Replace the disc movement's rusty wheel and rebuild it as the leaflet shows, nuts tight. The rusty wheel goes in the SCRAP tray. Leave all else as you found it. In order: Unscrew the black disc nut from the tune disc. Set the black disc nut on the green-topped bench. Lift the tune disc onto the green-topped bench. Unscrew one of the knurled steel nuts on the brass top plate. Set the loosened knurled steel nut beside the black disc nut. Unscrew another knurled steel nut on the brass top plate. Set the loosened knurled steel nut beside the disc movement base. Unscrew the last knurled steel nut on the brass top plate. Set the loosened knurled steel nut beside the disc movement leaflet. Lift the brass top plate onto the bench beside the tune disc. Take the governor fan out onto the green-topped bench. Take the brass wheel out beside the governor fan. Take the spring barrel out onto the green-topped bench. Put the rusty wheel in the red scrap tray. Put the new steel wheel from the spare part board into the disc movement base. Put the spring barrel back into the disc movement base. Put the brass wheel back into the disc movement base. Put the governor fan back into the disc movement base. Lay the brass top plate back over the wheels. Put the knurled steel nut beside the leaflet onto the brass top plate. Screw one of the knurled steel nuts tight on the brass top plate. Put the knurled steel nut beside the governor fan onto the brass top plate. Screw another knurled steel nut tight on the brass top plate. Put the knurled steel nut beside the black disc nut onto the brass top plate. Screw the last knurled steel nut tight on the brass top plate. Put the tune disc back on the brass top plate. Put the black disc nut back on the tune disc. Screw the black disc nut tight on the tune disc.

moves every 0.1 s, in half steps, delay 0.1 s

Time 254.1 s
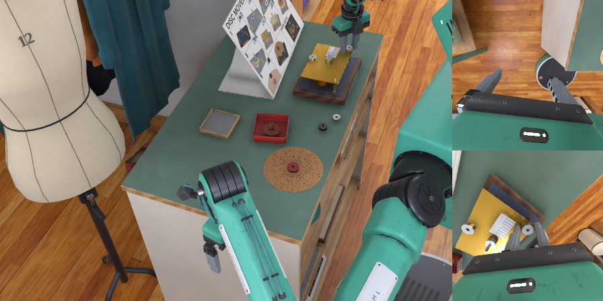C548 R571785613500600500585500553031e664721614 L478752406501600500557500582110e515737331

R503500500499396501500
R501498499500436500500
hold
hold
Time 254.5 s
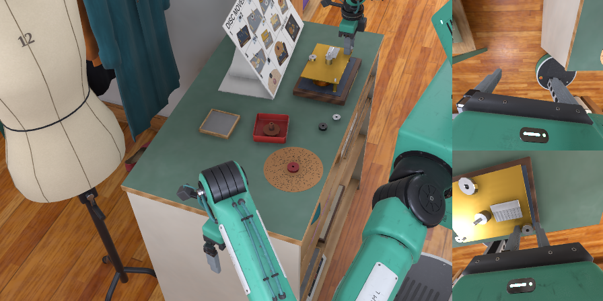C548 R571785613500600500540500592031e664721614 L478752406501600500557500582110e515737331

R503498500500500500469
hold
hold
hold
